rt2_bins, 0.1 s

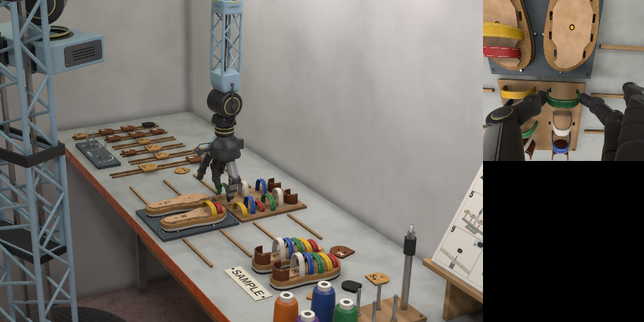R 407 -374 56, 0 0 -100, 42 91 0, 56, tips 0 -41 175, 30 111 168, 0 38 177, -30 106 171. Base. Camera -1354 -1748 1020, 75 56 -36, 60 -80 1

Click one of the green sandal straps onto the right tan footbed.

0 115 125 137 128 128 128 187 128 128 128 128 126 129 128 128 128 128 127 130 128 128 128
